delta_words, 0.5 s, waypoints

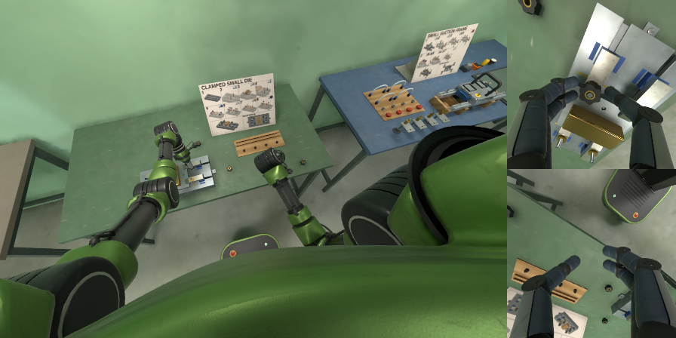R 91 784 357, 0 100 0, -58 0 -82, 32, tips 0 -25 145, 12 24 146, -12 24 146. L -348 865 451, -9 99 11, 61 14 -78, 38, tips 0 28 145, 12 -27 146, -12 -27 147. Base. Camera 957, 0 90 43, 100 0 0

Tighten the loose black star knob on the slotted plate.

R close 1t500501500i500501500m500500500 L left 2 away 3 ccw 68t500500500i500500500m500500500 B500500500
